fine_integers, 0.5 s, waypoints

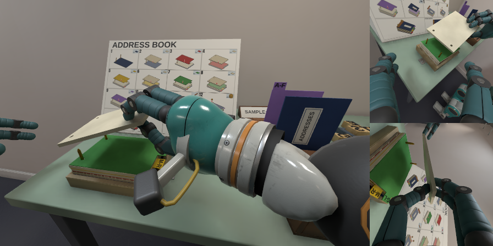R 388 102 140, 56 83 -8, -12 18 98, 0, tips 0 -8 144, 12 8 146, -12 8 146. L 362 315 106, 52 -73 -44, -71 -66 27, 126, tips 0 75 145, 12 -74 147, -12 -74 147. Base. Head 6 27. Camera 197 10 232, 89 10 -45, 11 -99 0
38826,10197,14036,3893,19537,16899,0,0,-816,14365,1151,809,14616,-1151,815,14612,36213,31456,10601,21167,-7197,11355,12610,0,7514,14544,1152,-7409,14653,-1151,-7409,14653,0,0,0,1114,4658

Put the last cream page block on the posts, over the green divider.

38601,10787,12137,5086,18704,17187,0,0,1787,12765,1151,-1636,13263,-1152,-1683,13113,36217,31457,10647,21163,-7203,11366,12610,0,7515,14544,1151,-7410,14652,-1152,-7410,14652,-17,0,0,1120,4658
